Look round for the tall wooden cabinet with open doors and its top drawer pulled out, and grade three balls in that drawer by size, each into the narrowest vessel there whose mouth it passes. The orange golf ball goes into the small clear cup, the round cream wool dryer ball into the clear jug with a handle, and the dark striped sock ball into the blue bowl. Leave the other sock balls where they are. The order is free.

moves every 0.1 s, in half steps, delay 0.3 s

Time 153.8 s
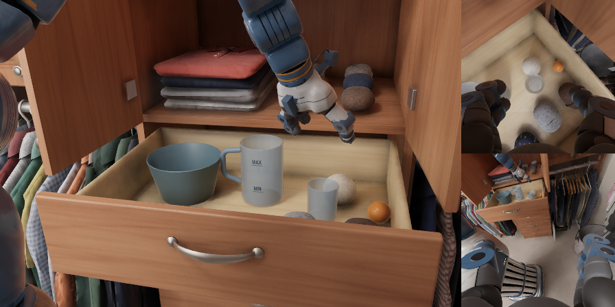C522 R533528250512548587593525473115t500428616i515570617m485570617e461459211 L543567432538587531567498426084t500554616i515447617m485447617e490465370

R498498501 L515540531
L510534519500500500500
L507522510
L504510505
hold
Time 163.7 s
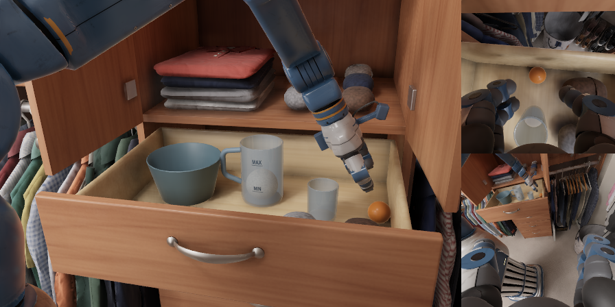C522 R532528250512548587593525473115t500428616i515570617m485570617e461459211 L561587429546589494487500401056t500540616i515462617m485461617e499490385

L516550497
L521558498501500497500
L521554498
L521544498t500498500i500503500m500503500
L518532497500500500500t500492500i500508500m500508500
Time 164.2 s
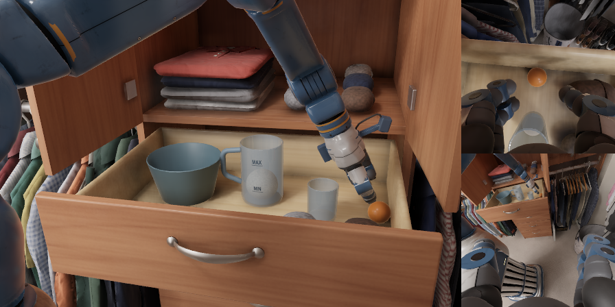C522 R532528250512548587593525473115t500428616i515570617m485570617e461459211 L564596428546588494487500401056t500540616i515462617m485461617e502499387

L512524497t500488500i500512500m500512500
L506512500t500489500i500512500m500512500
Lt500497500i500502500m500502500
Lt500498499i500503499m500503499
Lt500496498i500504498m500503498
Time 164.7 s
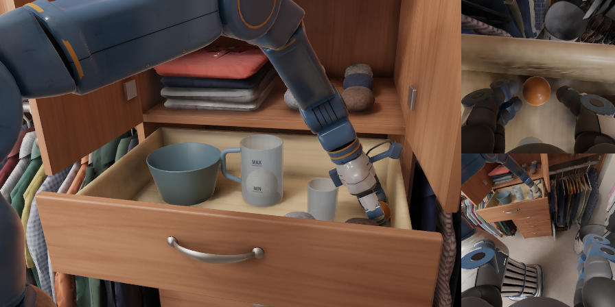C522 R532528250512548587593525473115t500428616i515570617m485570617e461459211 L568606427547588494487500401042t500533616i515469618m485468618e504508387

L500500500t500493498i500506498m500505498
Lt500494498
L498496501t500494498i499506498m500504499
L496480500t500496499
L492462501t500497500i499505499m500502500
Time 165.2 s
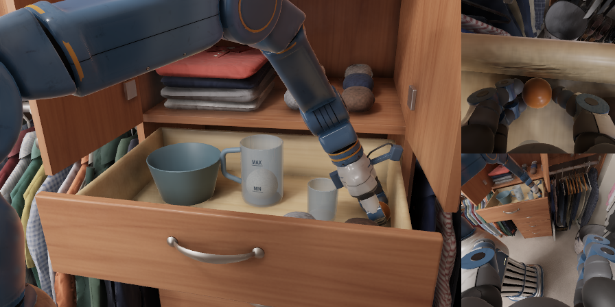C522 R532528250512548587593525473115t500428616i515570617m485570617e461459211 L569606428547588494487500401034t500529615i516472617m485473616e504508387

L490448502500494500500
L487440501499484503500t500496499
L486444502499474503500t500495498m501503499
L485452500499468503500
L483458501499464503500
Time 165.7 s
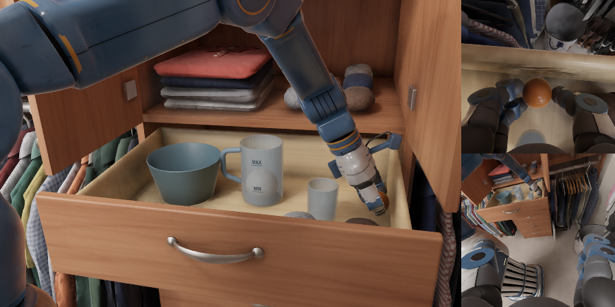C522 R532528250512548587593525473115t500428616i515570617m485570617e461459211 L567598428547588496491500400034t500529616i516472617m484474617e503498385

L479460502499464503500t500495498i499506498m501504499
L473464503499464503500
L469468504499464503500i499507498
L465474504500464504500t500494498m501505498
L460478504500464504500i499508497
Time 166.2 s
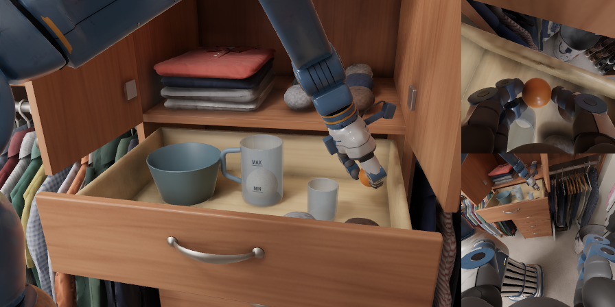C522 R532528250512548587593525473115t500428616i515570617m485570617e461459211 L562585428544589509523499403033t500528615i516472617m485474617e501484378

L458484505499464503500t500493498
L458488505499464503500
L458494505499466503500t500494498i498506498m501503499
L460496504499470503500i498507498m501504499
L463498505499478503500t500496498i498505498m501503499
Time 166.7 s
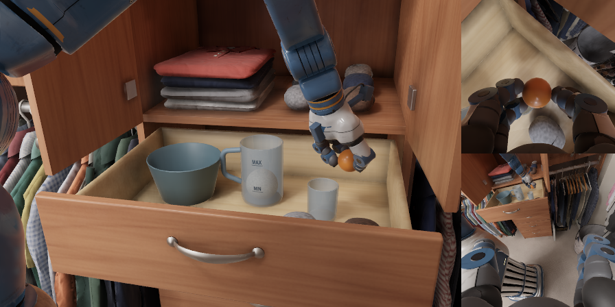C522 R532528250512548587593525473115t500428616i515570617m485570617e461459211 L552579429536591523555499416033t500529615i516472617m485475617e501476370

L467500503501486502500
L475500502
hold
L496500502498500501500
L500500500
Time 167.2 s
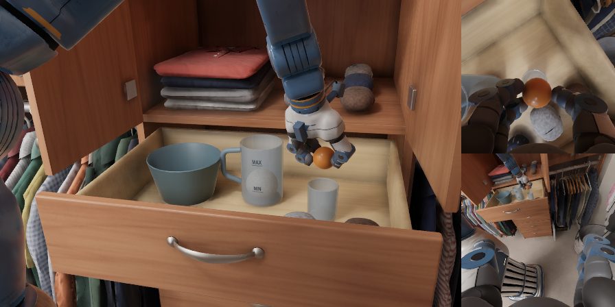C522 R532528250512548587593525473115t500428616i515570617m485570617e461459211 L542579430529591530572500430033t500529615i515472617m485474617e500473368

hold
hold
hold
hold
L506512508497500503500
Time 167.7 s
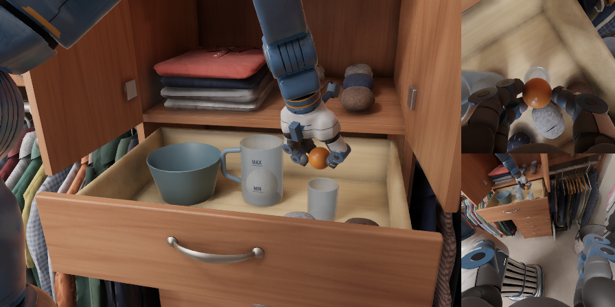C522 R532528250512548587593525473115t500428616i515570617m485570617e461459211 L541579430528592529572500430033t500529615i515472617m485474617e500473368

L513524516492498508500
L513532516491498510500
L509534511493500509500
L502530506495500504500
L499520503t500496499i498504499m502502499
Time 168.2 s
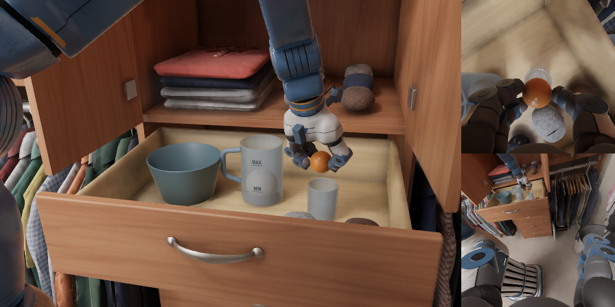C522 R532528250512548587593525473115t500428616i515570617m485570617e461459211 L543583433523594525572500431033t500529615i515472617m485474617e506480368

L500510500t500499500i499501500m501501500
L500502500500500500500t500501500i500499500m500499500
Lt500501500i500499500
Lt500502500i500498500m500498500
Lt500503500i500497500m500497500
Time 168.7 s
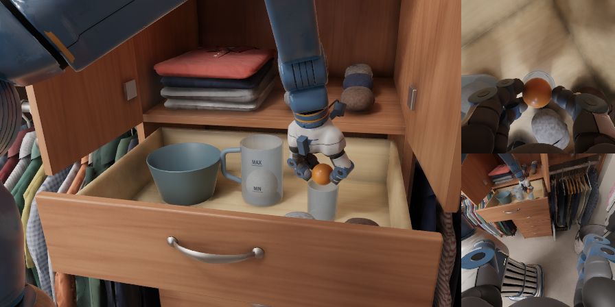C522 R532528250512548587593525473115t500428616i515570617m485570617e461459211 L544588434521595523572500431034t500530616i516471618m484474617e508485369

Lt500504500i500495500m500494500
Lt500504500m500494500
hold
Lm500497500
hold
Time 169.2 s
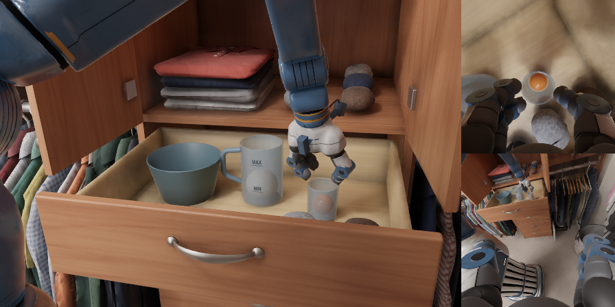C522 R532528250512548587593525473115t500428616i515570617m485570617e461459211 L544588434521595523572500431042t500534616i516467618m484470617e508485369

hold
L497482497
L494464496t500503501i500497500m500496501
L484448494t500509501i500492500m500491501
L471442488500498500500t500514500i500486500m500486500
L447448483498492501500t500516500i500485500m500484500
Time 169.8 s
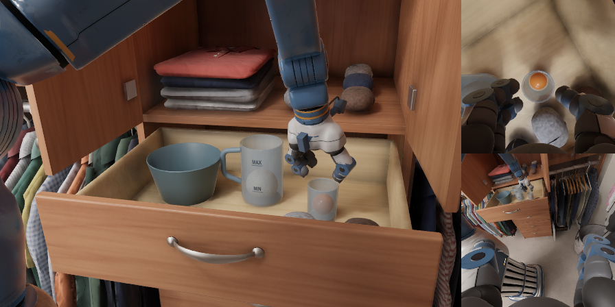C522 R532528250512549587593525473115t500428616i515570617m485570617e461459211 L543584433522595523572500431047t500535616i516466618m484466617e507482368

L425458477496488502500
L413474474496484502500e460448482
L404490473497482503500
L402498474497482503500
L402500474496482502500
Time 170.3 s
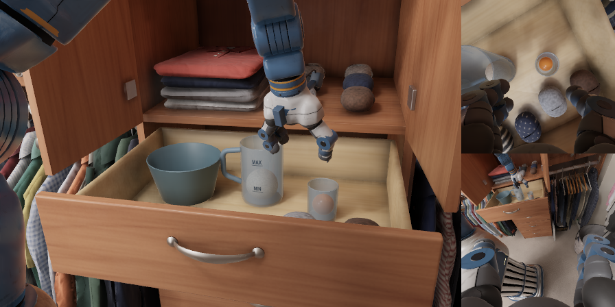C522 R532528250512548587593525473115t500428616i515570617m485570617e461459211 L527572428519595523578499437079t500552616i516451618m484450618e497467363

L402500474496482502500
L400500475497482503500
L405500475497482503500
L409502475498482501500
L414506478498484501500
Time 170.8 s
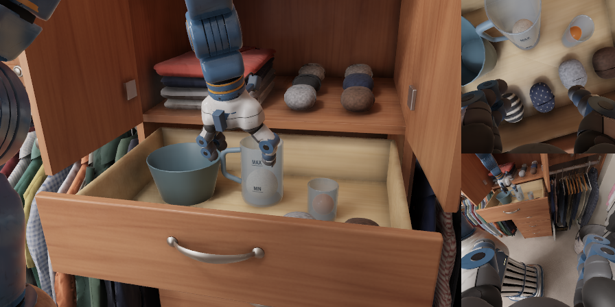C522 R532528250512548587593525473115t500428616i515570617m485570617e461459211 L500572421513596523588500452082t500553616i516449618m484449618e482456364

L421510481497486503500
L436518488497490503500
L451528492498492501500
L470532500e484516535
L485532506e494518533
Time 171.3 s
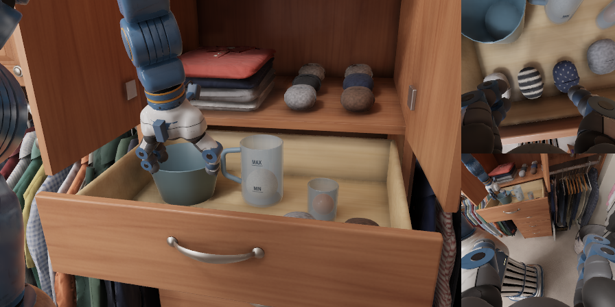C522 R532528250512548587593525473115t500428616i515570617m485570617e461459211 L478574415509597523593500464082t500553616i516449618m484449618e468452368

L495522504e498514525
L498508501e498506512
L500502500500500500500
L500500500
hold
